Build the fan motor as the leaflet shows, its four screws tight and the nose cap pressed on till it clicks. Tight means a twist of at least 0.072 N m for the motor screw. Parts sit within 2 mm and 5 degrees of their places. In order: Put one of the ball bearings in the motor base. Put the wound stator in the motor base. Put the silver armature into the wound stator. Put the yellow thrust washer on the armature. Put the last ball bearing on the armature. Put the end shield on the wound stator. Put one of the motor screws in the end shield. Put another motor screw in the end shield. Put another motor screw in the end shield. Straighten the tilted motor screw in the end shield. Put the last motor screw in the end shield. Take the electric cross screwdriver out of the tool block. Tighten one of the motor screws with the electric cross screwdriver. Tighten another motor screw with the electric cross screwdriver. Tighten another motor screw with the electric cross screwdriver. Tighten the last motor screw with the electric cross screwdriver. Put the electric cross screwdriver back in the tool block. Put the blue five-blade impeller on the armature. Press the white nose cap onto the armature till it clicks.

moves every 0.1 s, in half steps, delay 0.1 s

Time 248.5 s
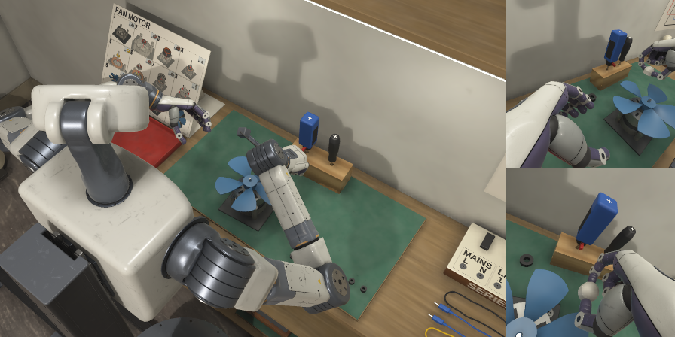C553 R510780460491599510573500569012t520527607i523565609m506545562r490543556l478542551e529768370 L449774490539571441417500445064t515493624i521414625m505414625r487413621l473412609e335744470

R428492498500460500500
R428500496500460500500
R434512497500462500500
R444520497500468502500
R458524499500474502500
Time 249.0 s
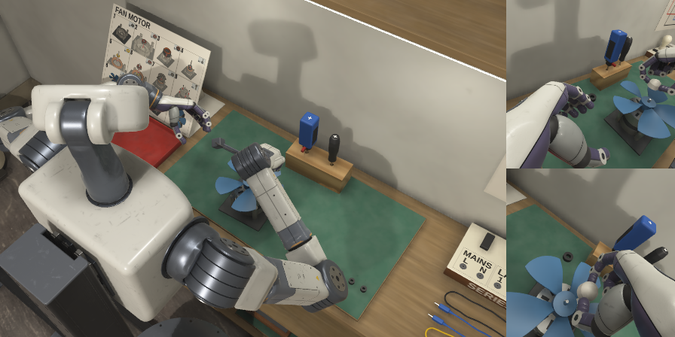C553 R493780459489599507547500588013t524527607i523565609m506545562r490543556l478542551e528769371 L449774491539571441417500445064t515493624i521414625m505414625r487413621l473412609e335744470

R474522498500482502500
R488516499500490500500
hold
R498502500
Rt499517492i499481488
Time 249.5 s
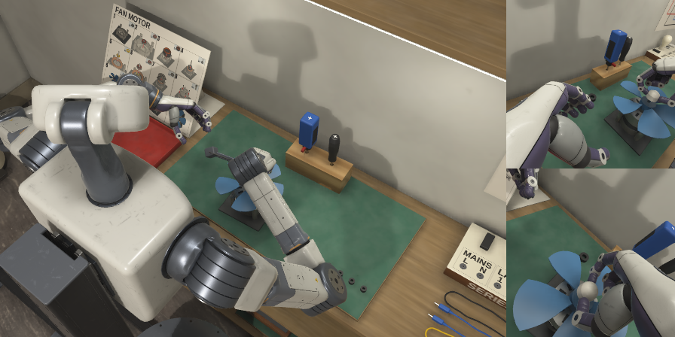C553 R488784459488599505537500593013t524527607i523565609m506545562r490543556l478542551e527770370 L449774491539571441417500445064t515493624i521414625m505414625r487413621l473412609e335744470

hold
hold
R504502498499498490500i503484491
R508506497496498482500
R506510497
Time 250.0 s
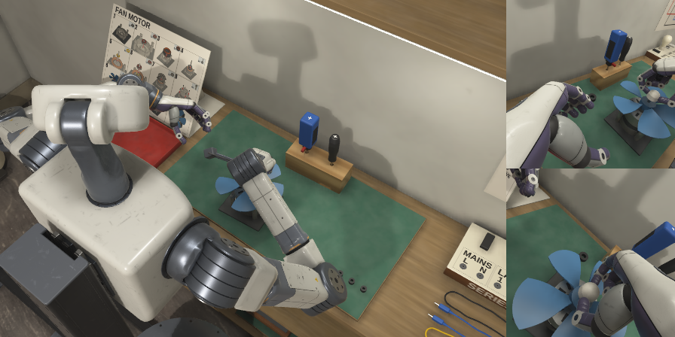C553 R489784458491600504537499593012t524527607i517564608m506545562r490543556l478542551e527770370 L449774490539571441417500445064t515493624i521414625m505414625r487413621l473412609e335744470

R502512498t498516493
R500514500500500498500
R500514500
R502514500
R502514500t498517492i504483490
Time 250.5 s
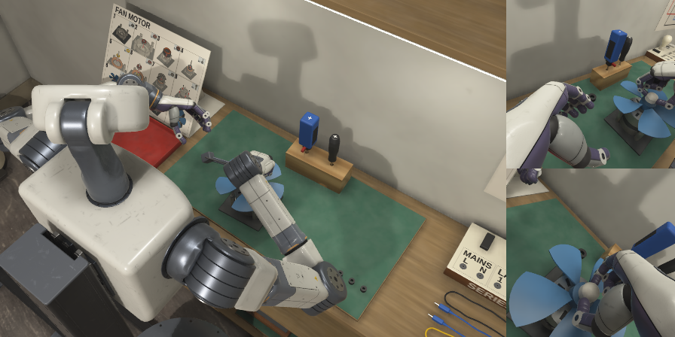C553 R489787458496600503536498593012t523527607i517564608m506545562r490543556l478542551e527770370 L449774490539571441417500445064t515493624i521414625m505414625r487413621l473412609e335744470

R500514500
R500514500
R500516498t499516493i496481489
R500518498
Rt502516493i495481488e502498496
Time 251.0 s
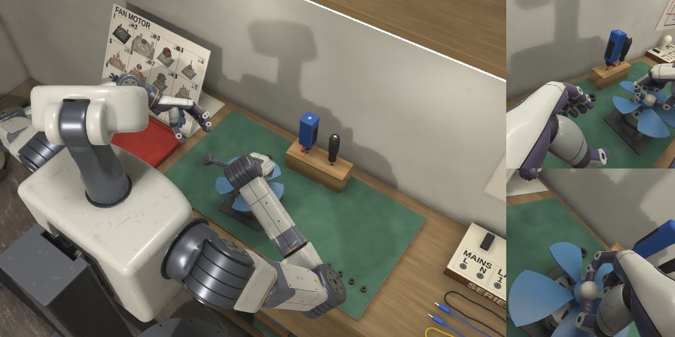C553 R489789458496600504536498593012t519528606i526565609m506545562r490543556l478542551e527770369 L449774490539571441417501445064t515493624i521414625m505414625r487413621l473412609e335744470

hold
hold
Rt504515494i503481490
hold
R504516500
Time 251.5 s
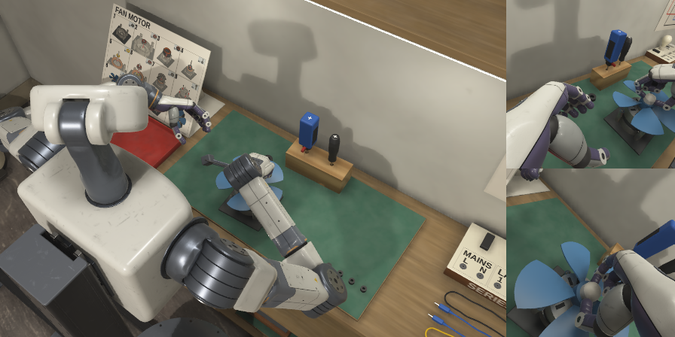C553 R489789458496600504536498593013t521527606i519565608m506545562r490543556l478542551e528770369 L449774490539571441417501445064t515493624i521414625m505414625r487413621l473412609e335743470

R502512500
R500504498
R500498498
R500494500
hold
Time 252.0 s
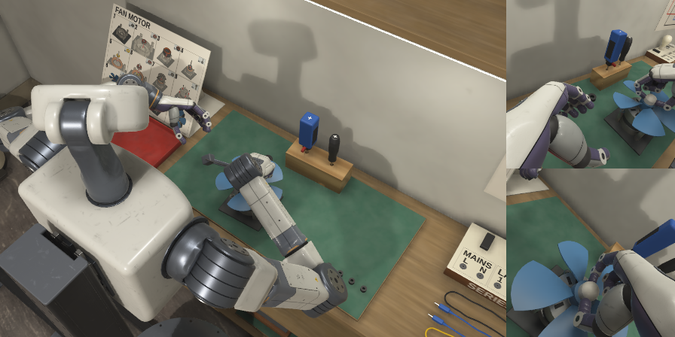C553 R489789458496600503537499593013t522527607i522565609m506545562r490543556l478542551e528770369 L449775491539571441417500445064t515493624i521414625m505414625r487413621l473412609e335744470

R500494500
hold
hold
Rt501517492i500482489
hold
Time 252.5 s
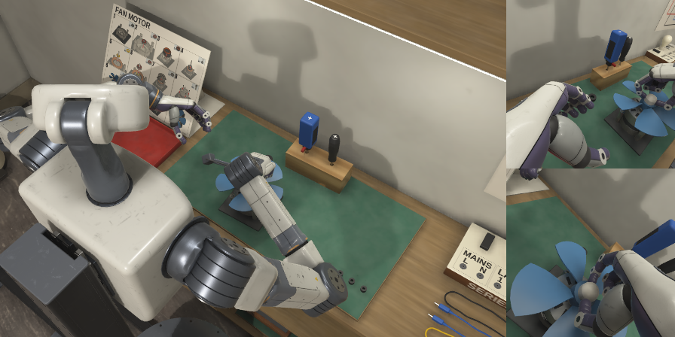C553 R490788458496600503536499593013t521527607i521564609m506545562r490543556l478542551e528769369 L449774491539571441417500445064t515493624i521414625m505414625r487413621l473412609e335743470

R500496500
Ri504483491
R500494500
hold
Ri496482488
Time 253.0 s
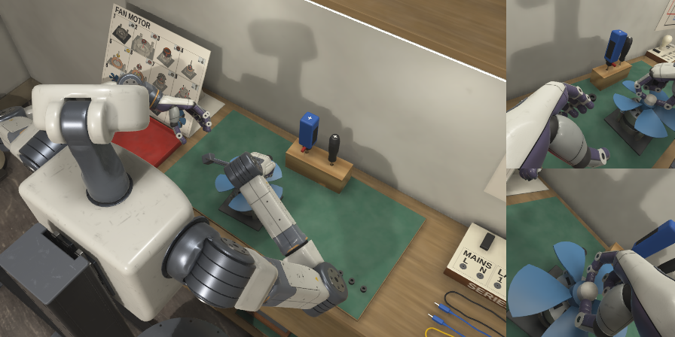C553 R490788458496600503536499593012t519527608i527563609m506545562r490543556l478542551e528769370 L449774491539571441417500445064t515493624i521414625m505414625r487413621l473412609e335743470

Ri494481487
hold
Ri504483490
hold
hold
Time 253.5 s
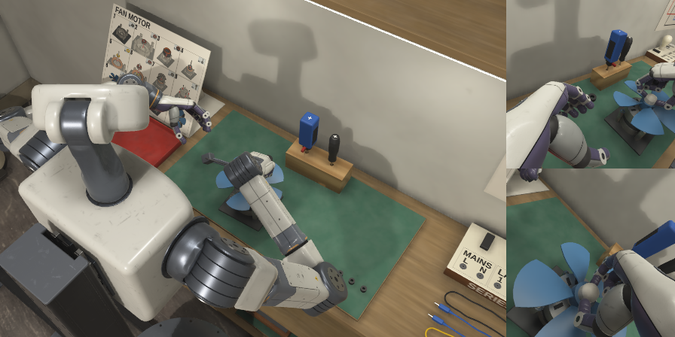C553 R489788458496600503536499593013t521527608i518564609m506545562r490543556l478542551e528769370 L449774491539571441417500445064t515493624i521414625m505414625r487413621l473412609e335743470

R500494500
R498488500
R500482500
R500478498
R500482498
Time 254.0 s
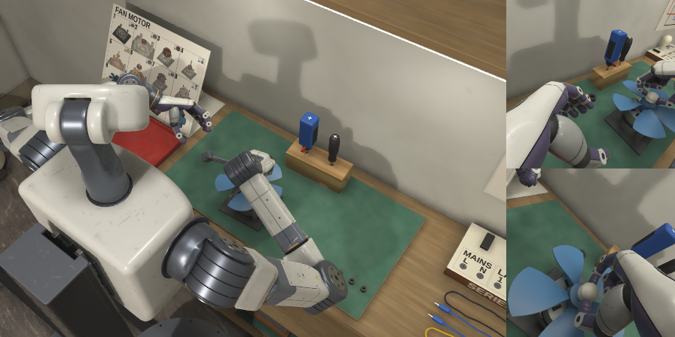C553 R489785458496600504536498593013t521527608i520564609m506545562r490543556l478542551e528769370 L449774491539571441417500445064t515493624i521414625m505414625r487413621l473412609e335743470

R500484500
R500488500
hold
hold
hold
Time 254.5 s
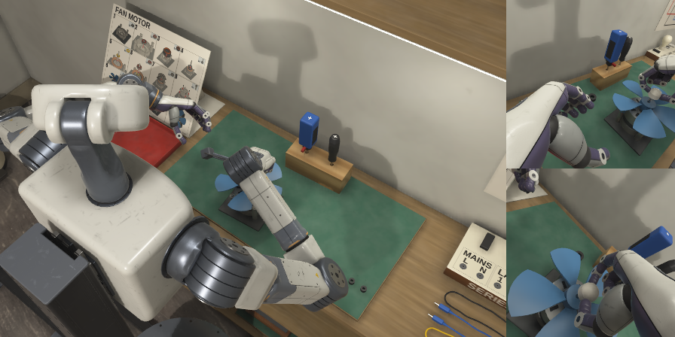C553 R489782458496600503536498593013t521527608i520564609m506545562r490543556l478542551e528768372 L449774491539571441417500445064t515493624i521414625m505414625r487413621l473412609e335743470

R498510502498500496500
R496516504497500492500
R496518504499500492500
R498516502
R498514500
R500514498
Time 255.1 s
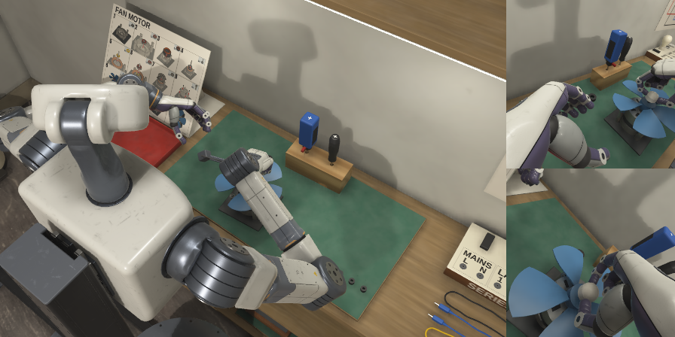C553 R489786458500600502536498593013t521527608i520564609m506545562r490543556l478542551e527769373 L449774491539571441417500445064t515493624i521414625m505414625r487413621l473412609e335743470

R500514500
R500516500
R500514500
R500518500
R500522500t500516492i501482489
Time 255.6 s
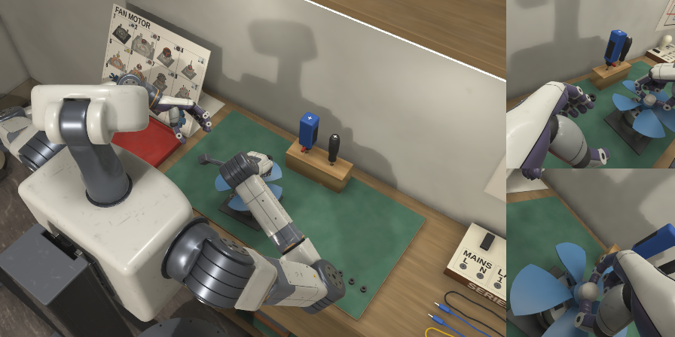C553 R489788458500600503536497593013t520527607i520565609m506545562r490543556l478542551e527769371 L449774490539571441417501445064t515493624i521414625m505414625r487413621l473412609e335743470

R500524500
hold
Rt499516493i500481490
hold
hold
